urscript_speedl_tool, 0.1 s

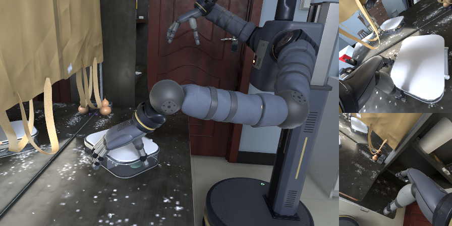R 65 86 1142, 0 100 -1, -100 0 6, 96, tips 15 -12 123, 21 106 124, 4 106 125, -13 107 122, -28 104 102. L -98 345 582, 1 99 17, 100 0 -4, 96, tips 15 12 123, 21 -106 124, 4 -106 125, -13 -107 122, -28 -104 102. Camera 621, 2 34 94, 100 -6 0

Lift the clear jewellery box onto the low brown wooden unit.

speedl(in_tool([0.040, 0.015, 0.029, 0.00, 0.13, 0.10]), a=5) # right
rq_move(0) # right
set_thumb([0.000, 0.000, 0.000]) # right
set_index([0.000, 0.000, 0.000]) # right
set_middle([0.000, 0.000, 0.000]) # right
set_ring([0.000, 0.000, 0.000]) # right
set_little([0.000, 0.000, 0.000]) # right
speedl(in_tool([0.163, 0.029, 0.028, 0.00, 0.00, 0.00]), a=5) # left
rq_move(0) # left
set_thumb([0.000, 0.000, 0.000]) # left
set_index([0.000, 0.000, 0.000]) # left
set_middle([0.000, 0.000, 0.000]) # left
set_ring([0.000, 0.000, 0.000]) # left
set_little([0.000, 0.000, 0.000]) # left
